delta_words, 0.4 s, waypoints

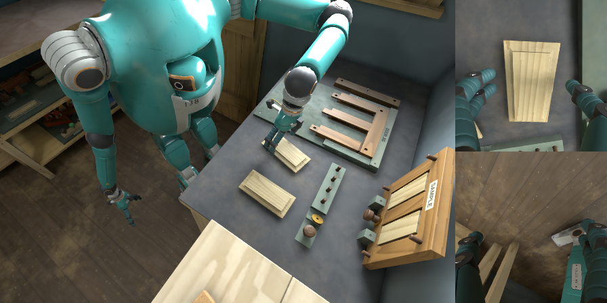R -497 1104 366, 20 97 -13, -13 16 98, 126, tips 0 -75 146, 12 74 147, -12 74 147. L 172 568 421, 1 100 1, 77 -1 64, 94, tips 0 56 145, 12 -55 147, -12 -56 147. Base. Camera 1461, -1 83 55, 100 1 0

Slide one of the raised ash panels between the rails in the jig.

R right 0 L down 23 tipnear 1 tipleft 1 close 11t500495500i500508500m500508500
